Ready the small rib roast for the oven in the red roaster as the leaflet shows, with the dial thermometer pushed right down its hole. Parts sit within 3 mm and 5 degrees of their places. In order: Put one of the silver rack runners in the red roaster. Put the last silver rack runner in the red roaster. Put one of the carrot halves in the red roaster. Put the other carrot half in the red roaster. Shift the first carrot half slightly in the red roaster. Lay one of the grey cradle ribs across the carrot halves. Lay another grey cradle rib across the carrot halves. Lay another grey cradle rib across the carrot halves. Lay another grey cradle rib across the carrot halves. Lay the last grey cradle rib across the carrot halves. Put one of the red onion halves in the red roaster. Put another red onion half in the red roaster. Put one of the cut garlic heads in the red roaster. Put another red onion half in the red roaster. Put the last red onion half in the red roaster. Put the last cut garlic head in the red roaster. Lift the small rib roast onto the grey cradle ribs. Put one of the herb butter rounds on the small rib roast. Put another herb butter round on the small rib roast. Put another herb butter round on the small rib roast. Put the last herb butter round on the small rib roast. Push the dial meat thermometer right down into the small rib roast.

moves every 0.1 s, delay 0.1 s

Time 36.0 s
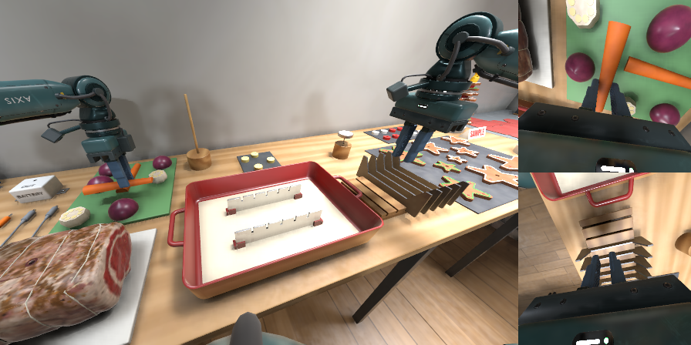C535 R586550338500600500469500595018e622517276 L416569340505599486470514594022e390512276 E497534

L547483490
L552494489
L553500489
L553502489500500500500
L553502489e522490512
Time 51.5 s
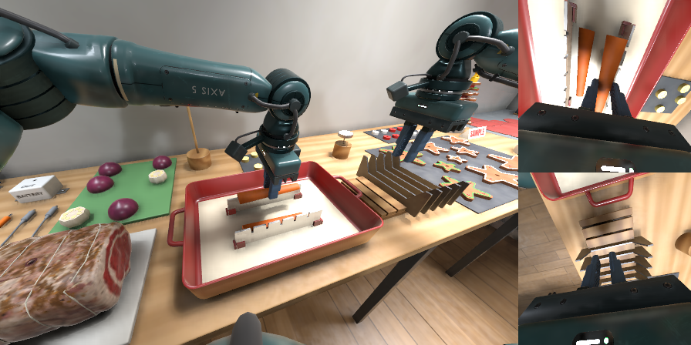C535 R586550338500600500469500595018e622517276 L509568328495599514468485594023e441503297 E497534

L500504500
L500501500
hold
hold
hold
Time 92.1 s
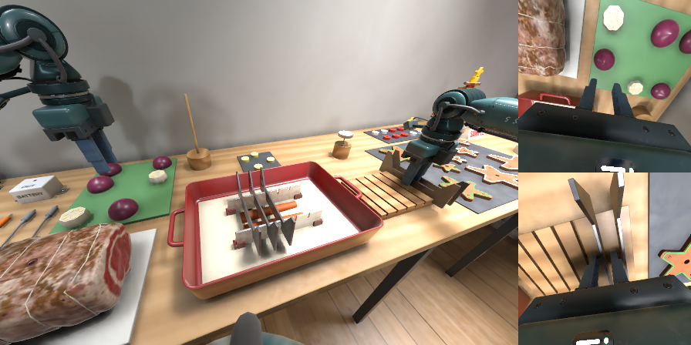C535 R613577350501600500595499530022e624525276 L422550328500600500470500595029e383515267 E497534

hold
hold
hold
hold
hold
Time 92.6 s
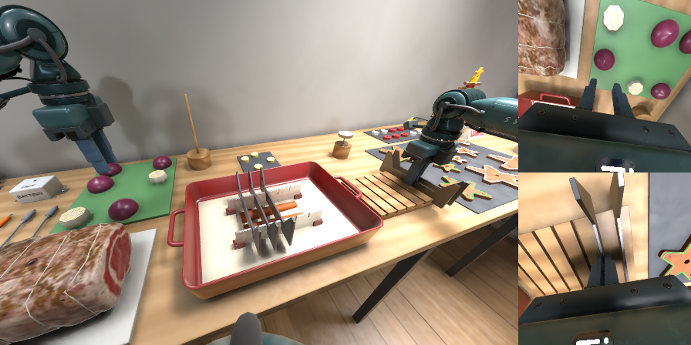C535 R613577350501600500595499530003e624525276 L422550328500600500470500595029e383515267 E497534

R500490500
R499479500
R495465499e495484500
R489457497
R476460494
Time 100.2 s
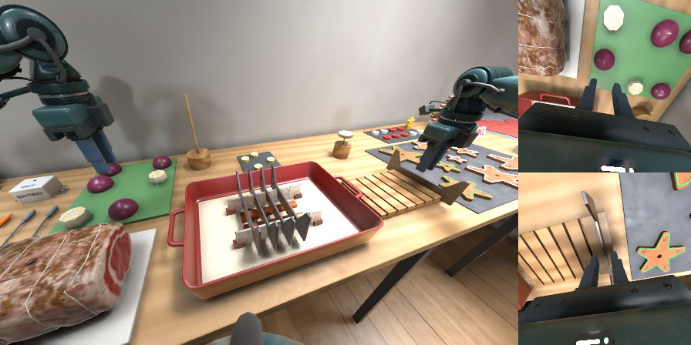C535 R620568353500600500595500531022e622522279 L422550328500600500470500595029e383515267 E497534

R500521500
R500518500
R500513500
hold
R500502500
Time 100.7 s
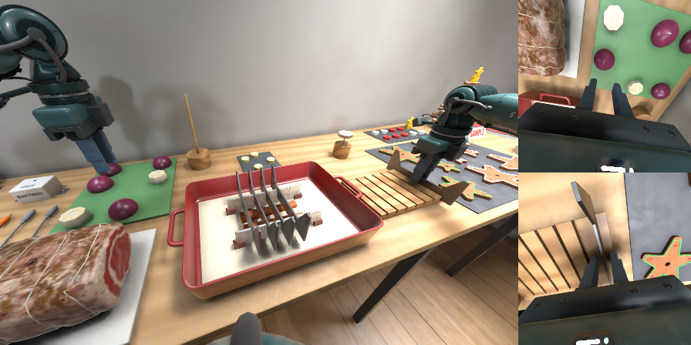C535 R621576353501600499595499531022e623525278 L422550328500600500470500595029e383515267 E497534

Re499495499
R500500500501500500478
hold
R500500500500500500500
hold
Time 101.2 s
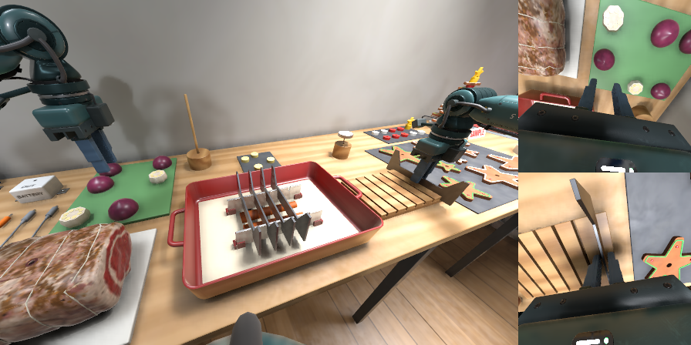C535 R621577353501600500595499531004e623524278 L422550328500600500470500595029e383515267 E497534

hold
hold
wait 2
R500491500
R499479500
R495465499
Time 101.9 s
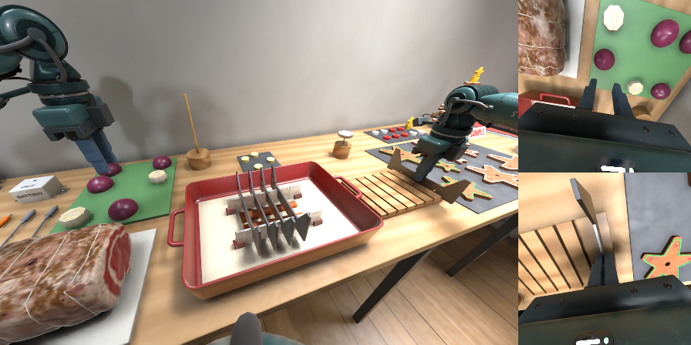C535 R620575353501600500595499531003e623524278 L421550328500600500470500595029e383515267 E497534

R489457497
R475460493
R462470489
R452485487
R448497486
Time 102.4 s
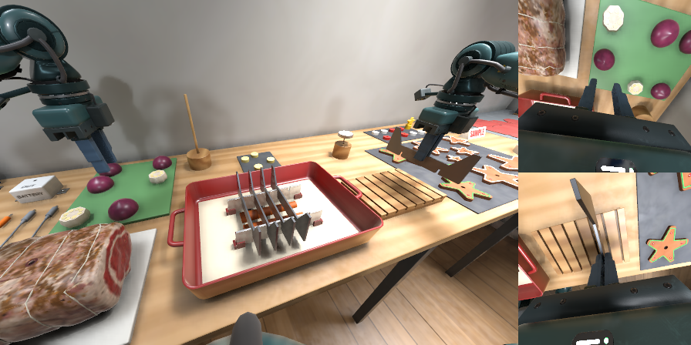C535 R608556349501600501595499531003e621518277 L422550328500600500470500595029e383515267 E497534

R448504486e497494501
R447504486e494491503
R446504486
R447505486
R447505486499500501500
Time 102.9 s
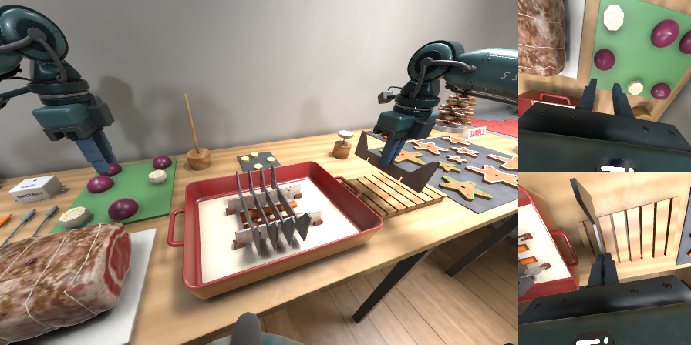C535 R579558342501600501595498531003e619514278 L422550328500600500470500595029e383515267 E497534

R447505485
R447505486
R446504486500500501500e479488515
R447504486e476486515
R447504486
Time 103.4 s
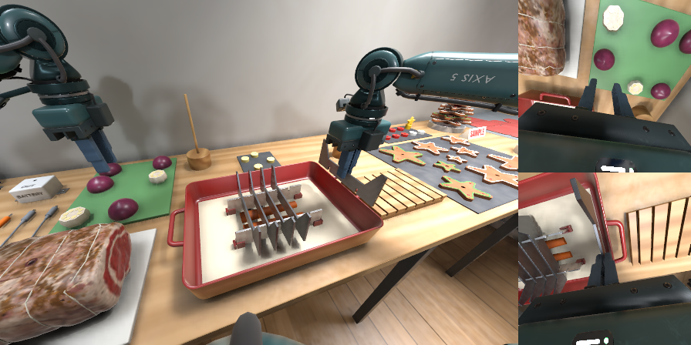C535 R551560335501600500595499531003e610509286 L422550328500600500470500595029e383515267 E497534

R448505486
R451506487
R466509491500500501500
R482512495
R494510498
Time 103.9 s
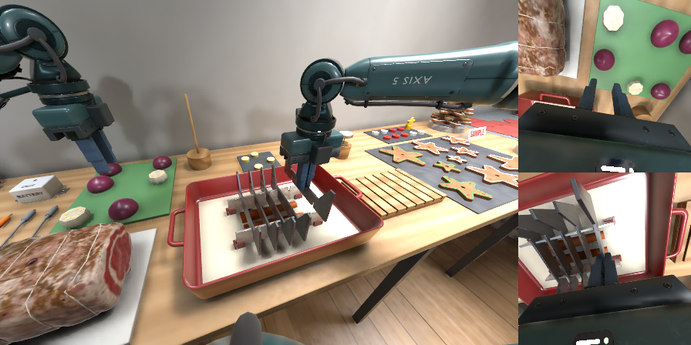C535 R528564329500600500595500531003e595505295 L422550328500600500470500595029e383515267 E497534

R498505500
hold
hold
hold
R500506500
R500512500
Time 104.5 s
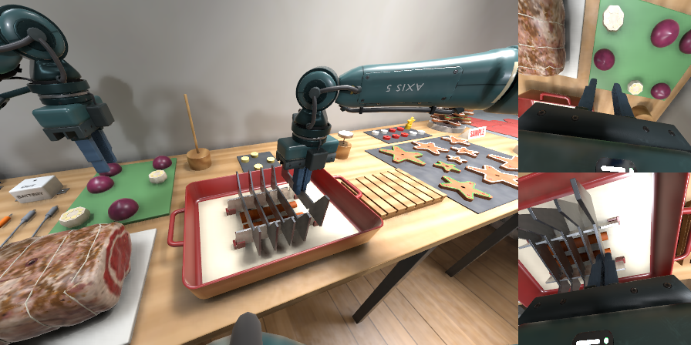C535 R527566328500600501595500531003e594505296 L422550328500600500470500595029e383515267 E497534

R500515499
R500514499e499502502
R500514500
R500512500
R500508500
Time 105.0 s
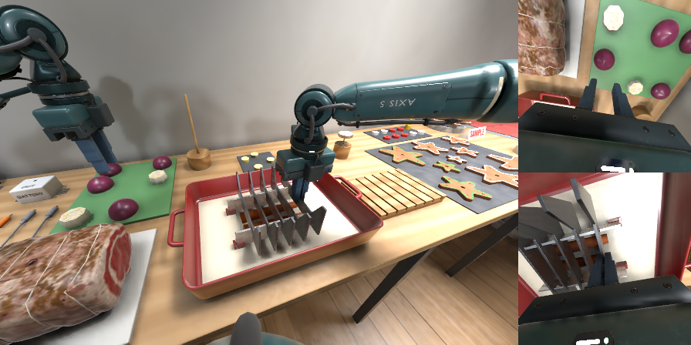C535 R527573328500600501595500531003e594508297 L422550328500600500470500595029e383515267 E497534

hold
hold
R500503500500500500515
hold
hold
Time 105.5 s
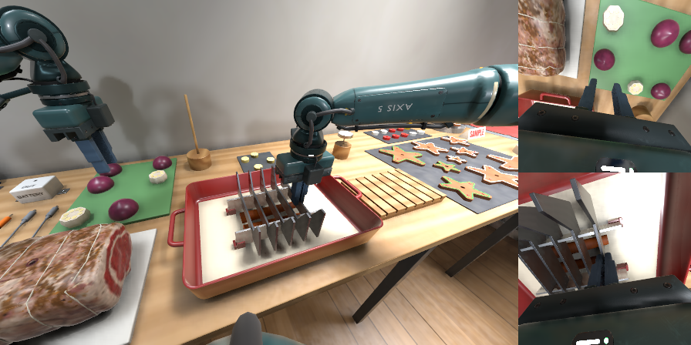C535 R527575328500600501595500531007e594508297 L422550328500600500470500595029e383515267 E497534

hold
hold
hold
R501491500 L499501500500504500540
R502479501 L498502499500509500540
R508466505 L497504498500516500540
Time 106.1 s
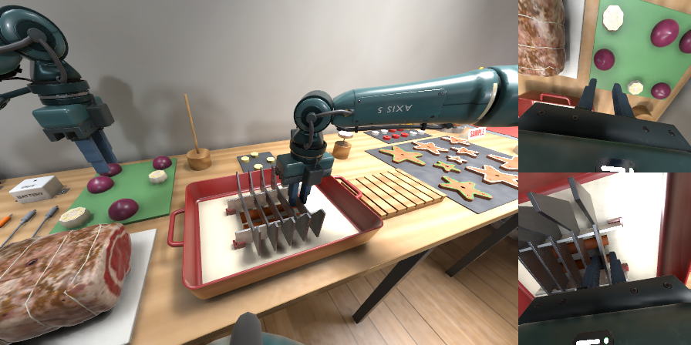C535 R527574328500600501595500531018e594508297 L421550328500600500472500596034e383515267 E497534

R516459509 L496506497500522500533
R527464516 L496508497500526500500
R537473521 L496510497500527500500
R545483525e517502489 L497513498500525500500
R547490526e515504490 L497515498500522500500
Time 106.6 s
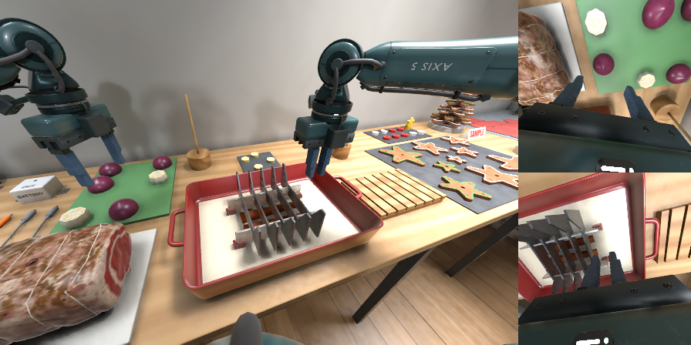C535 R538556335499600501595500531018e600505292 L419554327500600500512500599076e381519265 E497534

R547494527 L497523498500514500500e495507495
R548495528 L497530499
R548495527 L498527499
R548495527 L499520499
R547495527 L500510500
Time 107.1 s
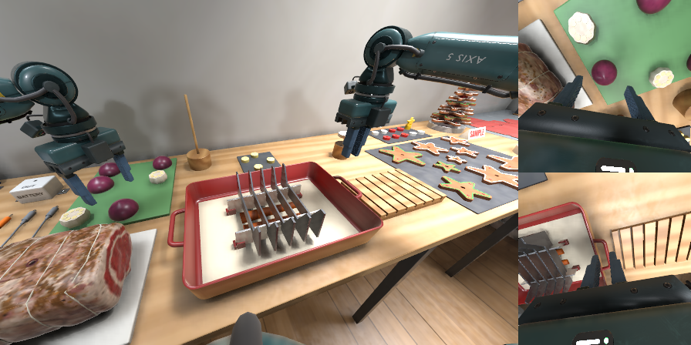C535 R566552350499600500595501531018e607509288 L418567326500600500533500595076e378524263 E497534

R544496525 L500504500
R535497520
R525497514 L500500500
R512498507
hold
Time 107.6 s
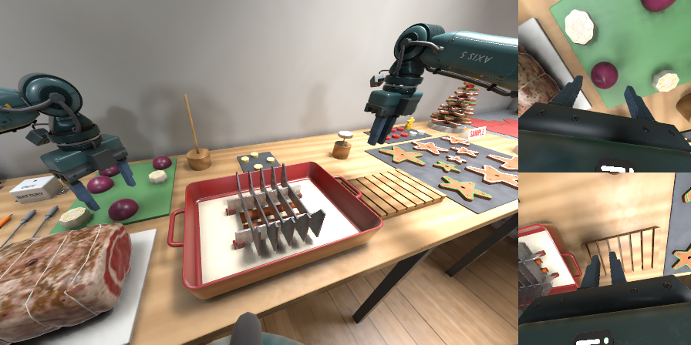C535 R584550360499600500595501531018e607511290 L418569326500600500532500595076e378524263 E497534

R500500501
hold
hold
L500505500
L501510500
L501517499
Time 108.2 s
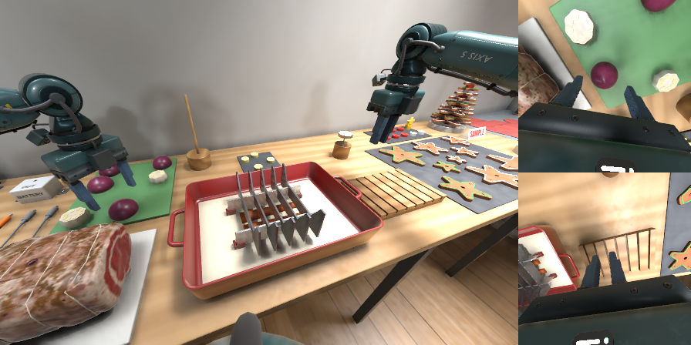C535 R585550361500600500595500531018e606511291 L418569326500600500532500595076e377525263 E497534

L500521499
L500518500
L500513500
hold
L499502500
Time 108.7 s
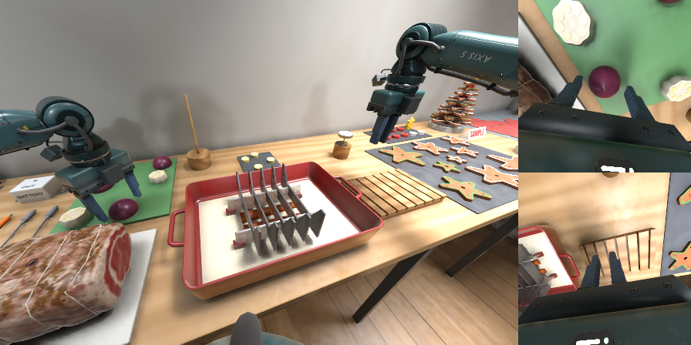C535 R585550361500600500595500531018e606511291 L418578326500600500532500595076e377528263 E497534

hold
L500500500500500500477
hold
hold
hold
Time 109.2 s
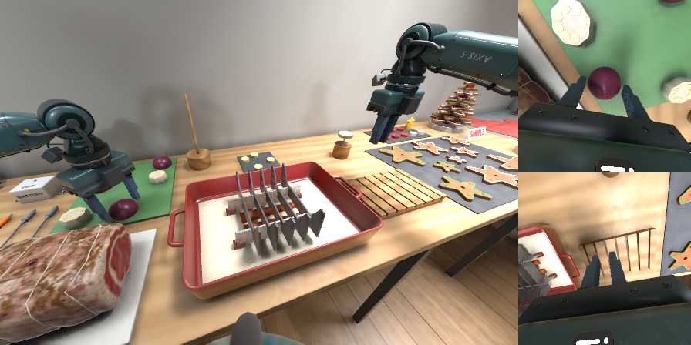C535 R585550361500600500595500531018e606511291 L418579326500600500532500595061e377528263 E497534

hold
hold
L500500500500500500497
L500500500500500500497
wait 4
L500492500
L501482500
L503469499
L507460496e505483501
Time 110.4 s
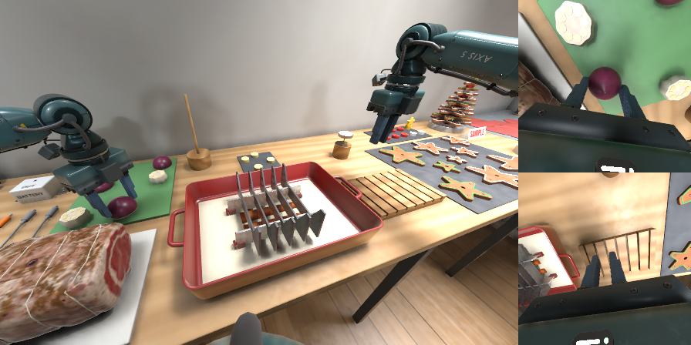C535 R585550361500600500595500531018e606511291 L418575326500600500532500595056e377527263 E497534

L517460491
L528467485500501501500
L537481481
L542492478
L544500478
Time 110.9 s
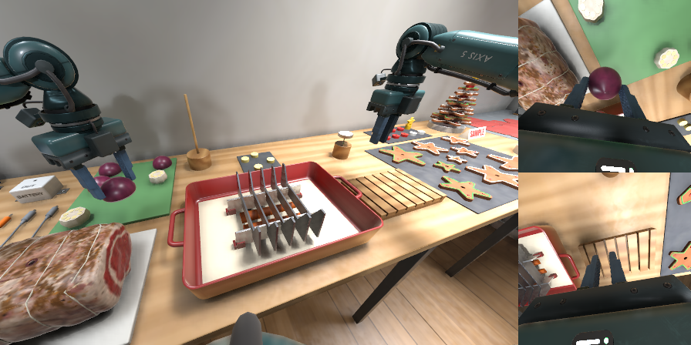C535 R585550361500600500595500531018e606511291 L430558320499600500533500594056e380519265 E497534

L545503477500501499500e512488511
L545504477e515486513
L544503477e518487516
L544503478e521486518
L545503477500501500500e525484519
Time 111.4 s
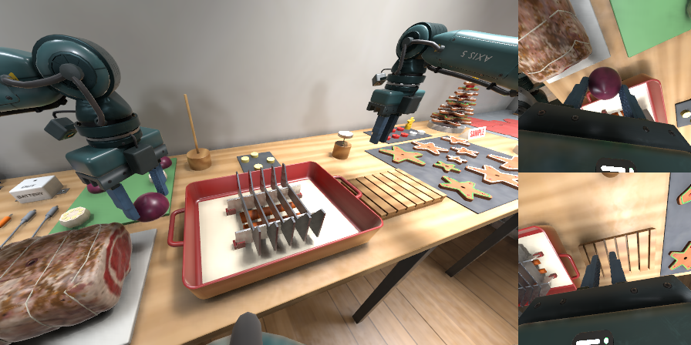C535 R585550361500600500595500531018e606511291 L454559308500600500534500594056e388512272 E497534

L545503477e528484519
L544505478e531485519
L541510480e531488519
R500500500 L535515483e529493518
L522518489500501499500e518499513
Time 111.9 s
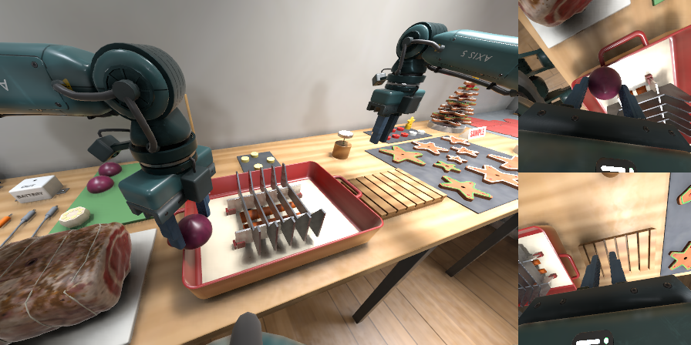C535 R585550361500600500595500531018e606511291 L477561296499600500535500594056e403504283 E497534

L509517496e507504507
L502511499
L500504500
L500501500
hold
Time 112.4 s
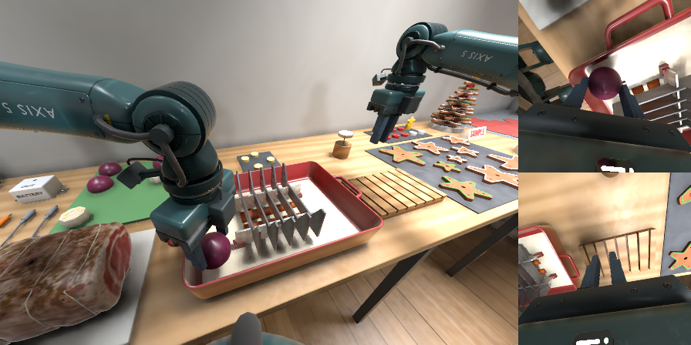C535 R585550361500600500595500531018e606511291 L483568293500600500535500594056e408504287 E497534

hold
hold
L500508500499499500500
L500516500
L500522500
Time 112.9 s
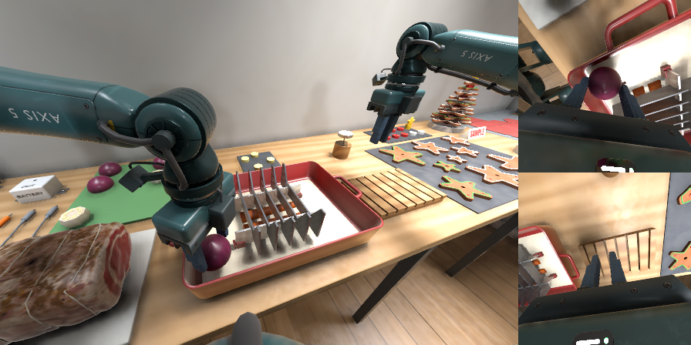C535 R585549361500600500595500531018e606511291 L483571293500600499535501594056e408505287 E497534

L500522500
L500519500
L500513500
L500507500
hold
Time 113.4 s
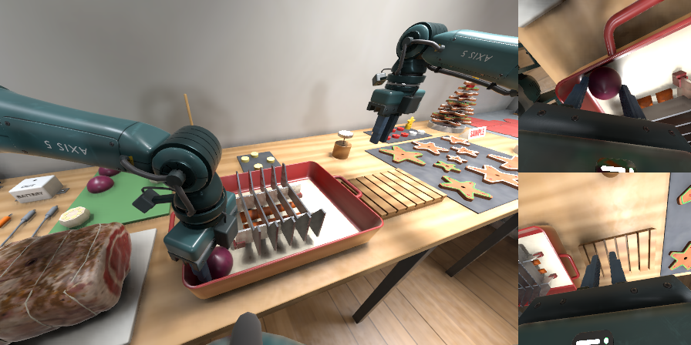C535 R585549361500600500595500531018e606511291 L483579293500600500535500594056e409510290 E497534

hold
hold
hold
L500502500
L500501500499500500506
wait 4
L500499500
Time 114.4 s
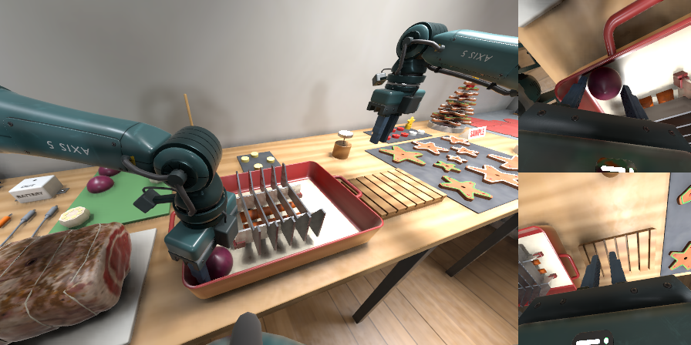C535 R585549361500600500595500531018e606511291 L483580293500600499535501594062e409510290 E497534

hold
hold
hold
L500491500
L500481500e498489493
L497468502e495485488
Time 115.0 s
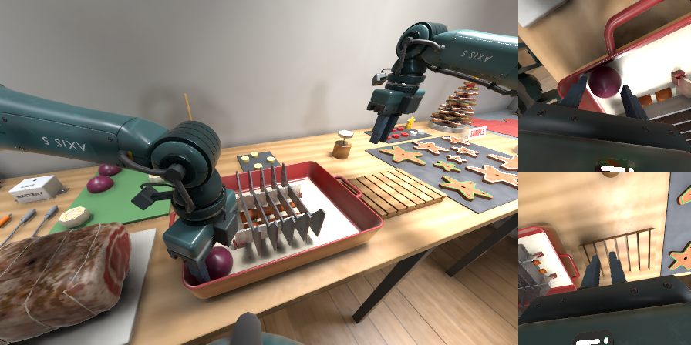C535 R585550361500600500595500531018e606511291 L483575293500600499535501594062e409508289 E497534

L492460504e490487486
L481461510e481493483
L469469517500500500514e474500481
L460483523e470509481
L457495526e470515482
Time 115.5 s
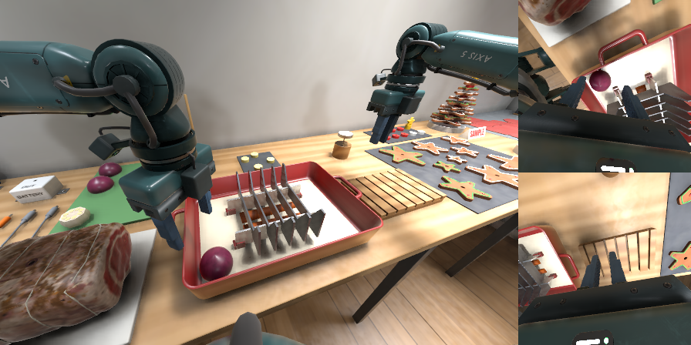C535 R585550361500600500595500531018e606511291 L471559300501600499535500594074e398506280 E497534

L455501527
L455503527
L454504527500499500500
L455504527
L455504526e486511487
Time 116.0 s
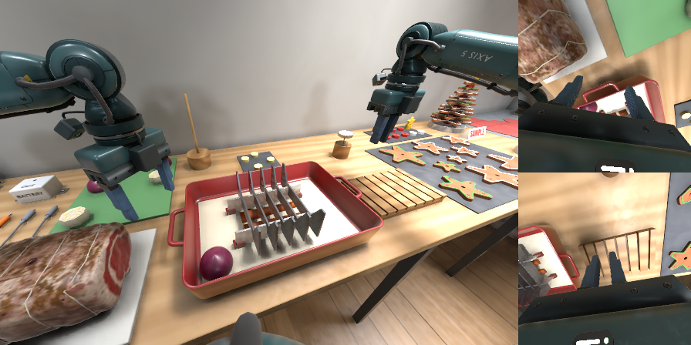C535 R585549361500600500595500531018e606511291 L449560313501600499534501594076e387514273 E497534

L455504526e488509488
L455503527e491509491
L456504527e494508495
L456504527501499501500
L456503527
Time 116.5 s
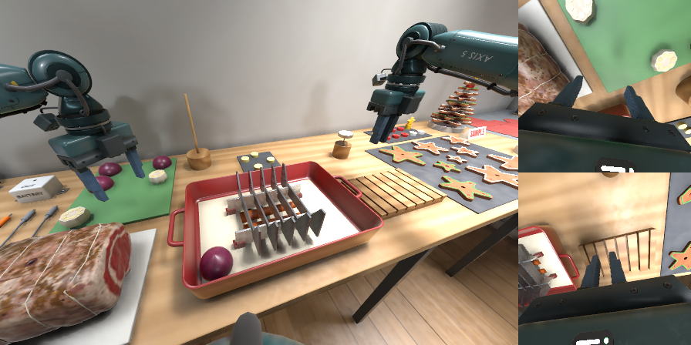C535 R585550361500600500595500531018e606511291 L422562328501600499533501594076e381520267 E497534

L455503527
L456503527
L456504527
L456503527501500500500
L457504527
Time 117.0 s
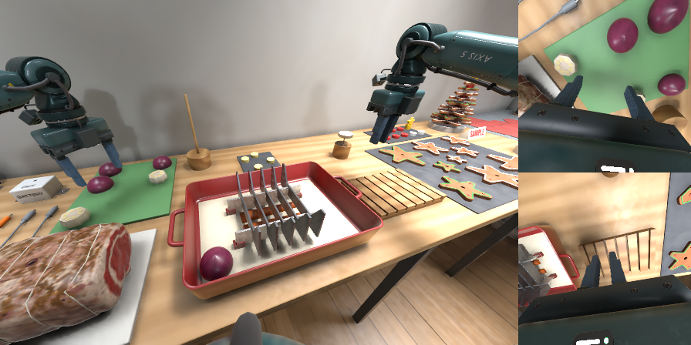C535 R585550361500600500595500531018e606511291 L400564341500600499533501594076e381523269 E497534

L460505525
L473509518
L486512510
L495509505
hold
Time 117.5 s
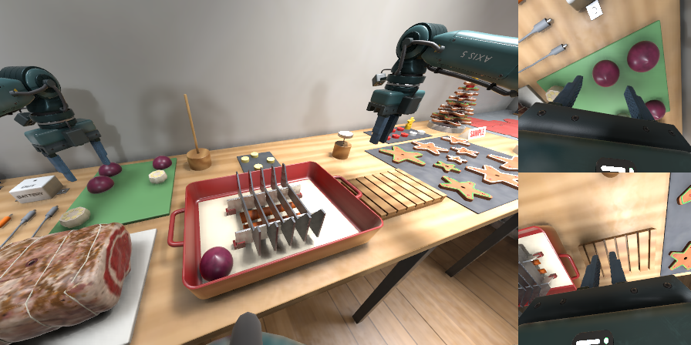C535 R585550361500600500595500531018e606511291 L385568349500600500533500594076e385525275 E497534

L500501501
L500501501500499500500
hold
L501500500
hold
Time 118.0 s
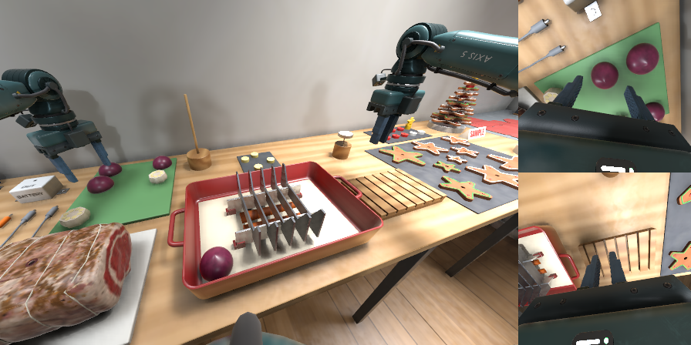C535 R585550361500600500595500531018e606511291 L385569350500600500532500595076e385525276 E497534

hold
L500504500e500497498
L501510500e499499497
L501517500e497506497
L501521500
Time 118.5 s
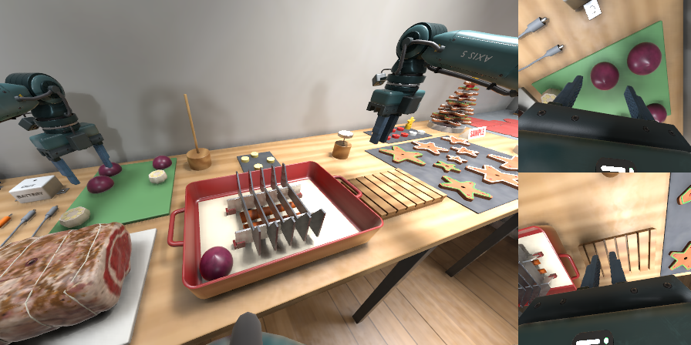C535 R585550361500600500595500531018e606511291 L385573350500600500532500595076e385525275 E497534

L500519501
L500512501
L500506500
hold
hold
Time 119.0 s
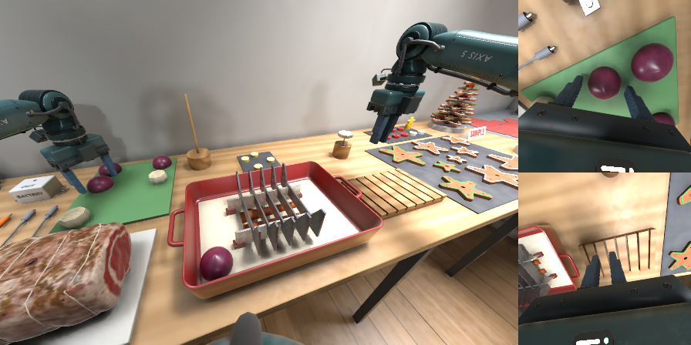C535 R585550361500600500595500531018e606511291 L385579350500600500532500595076e384528275 E497534

L500500500501500500478
hold
hold
hold
hold
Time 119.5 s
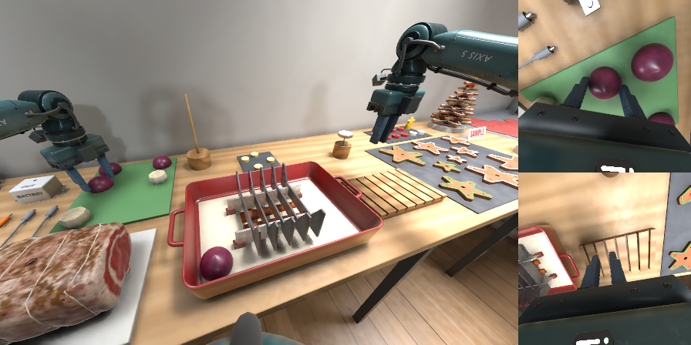C535 R585550361500600500595500531018e606511291 L385579350500600501532499595056e383528274 E497534

L500500500500500500496
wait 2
L501491500
L502482499
L510471497
L519466495
L532470492
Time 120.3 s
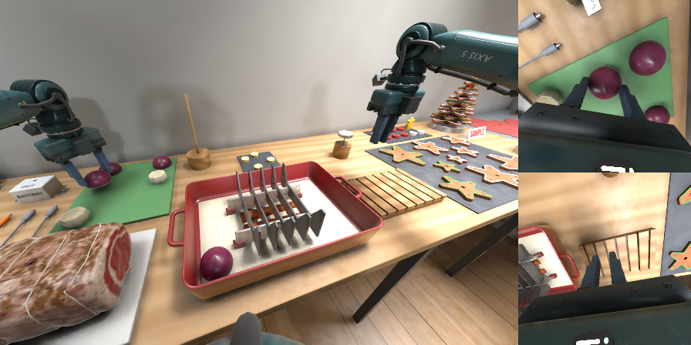C535 R585550361500600500595500531018e606511291 L387572349500600501532499595056e384526274 E497534

L542481490499501501500
L547490488
L549495488e503492500
L549497487e504493502
L550497487e507493506
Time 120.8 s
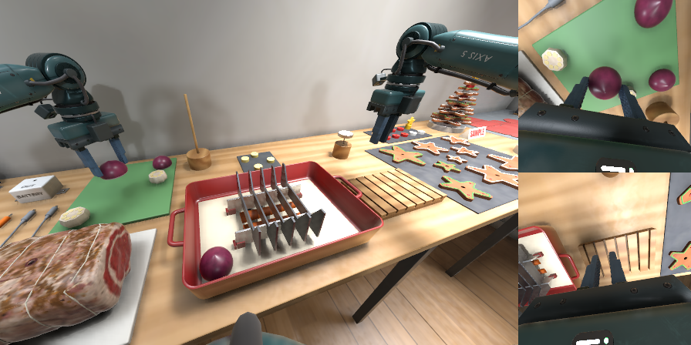C535 R585550361500600500595500531018e606511291 L411562344499600500533500594056e386520274 E497534

L550497488500501499500e509493508
L550497488e511493510
L550497488e514492512
L549497488e516491513
L550496488e518490514
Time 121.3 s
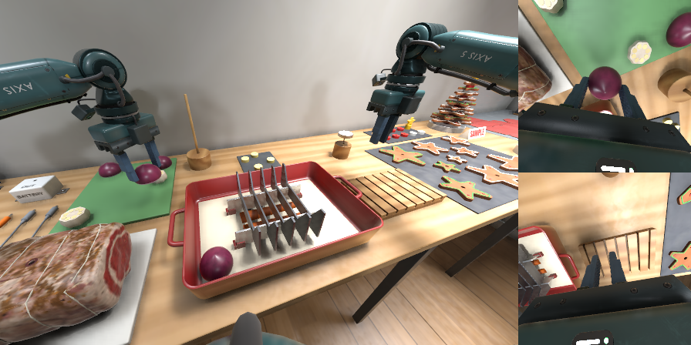C535 R585550361500600500595500531018e606511291 L435561338500600500534500594056e390517278 E497534

L550497488500501500500
L549498488
L547501488
L540511490
L531522492
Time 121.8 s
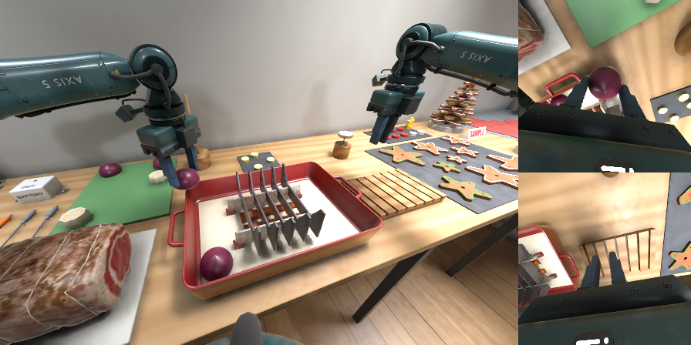C535 R585550361500600500595500531018e606511291 L462560331500600500534500594056e402512287 E497534

L518524496
L507519499e503504503
L501511500
L500504500
hold
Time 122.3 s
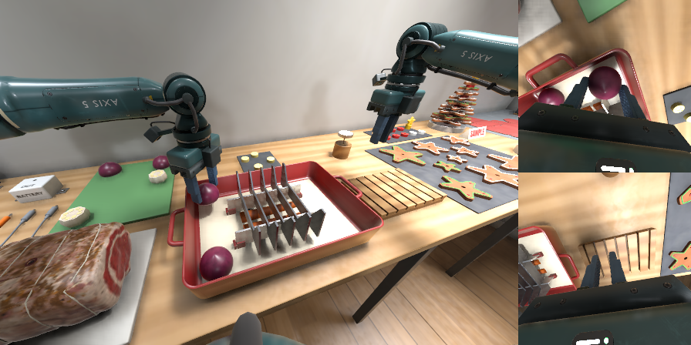C535 R585550361500600500595500531018e606511291 L471569329500600500535500594056e406514290 E497534

hold
L500500500
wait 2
L500507501500501500500
L500515503
L500520502
L500521501
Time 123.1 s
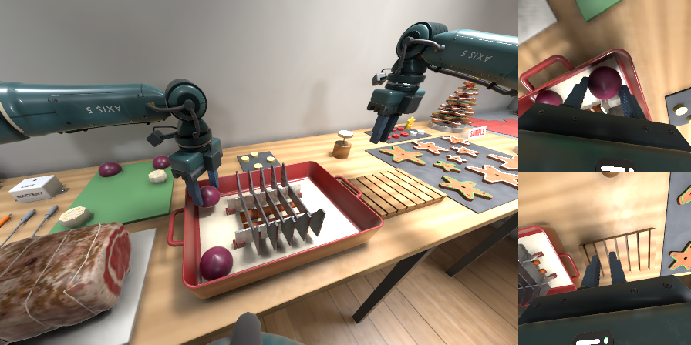C535 R585549361500600500595500531018e606511291 L471573330500600500535500594056e406516291 E497534

L500517500
L500512500
L500507500
hold
hold
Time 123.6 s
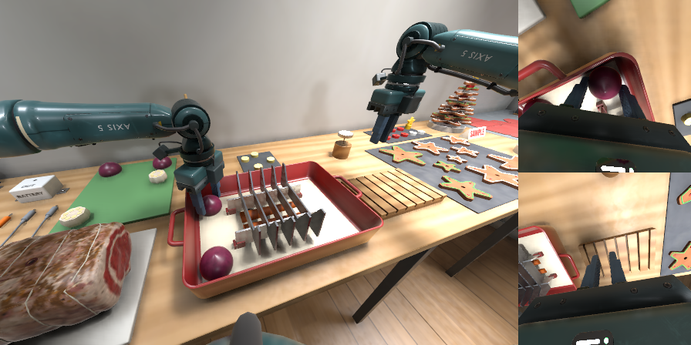C535 R585549361500600500595500531018e606511291 L471580330500600501535499594056e406519292 E497534

hold
hold
L500502500
L500501500499500500510
L500500500499500500506
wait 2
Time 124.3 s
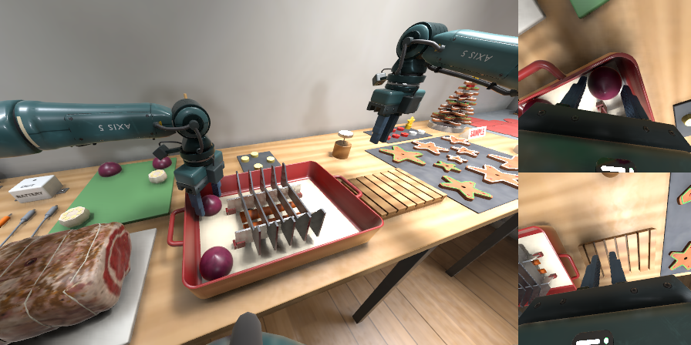C535 R585549361500600500595500531018e606511291 L471580330500600500535500594062e406519292 E497534

hold
hold
L500492500
L499482500
L497469501
L493460504
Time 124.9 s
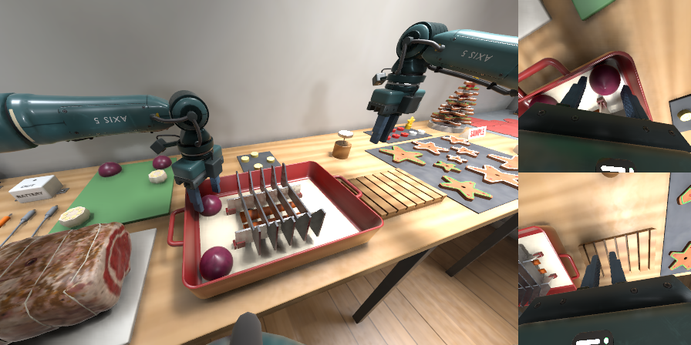C535 R585549361500600500595500531018e606511291 L470575330500600500535500594062e406518292 E497534

L483461510500499500500e497484491
L472468517500496500504
L463482522500494500500
L459494525500494500500
L457501526500494500500
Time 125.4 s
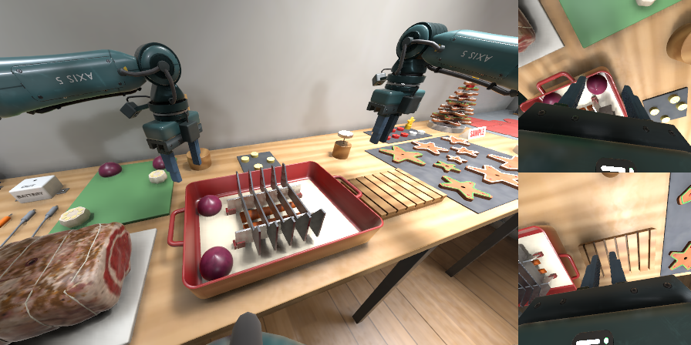C535 R585550361500600500595500531018e606511291 L457559338501600500530500596066e403512287 E497534

L457503527500494500500
L456504527500494501500
L457505526500495501500
L458505526500494500500
L462506524500494500500
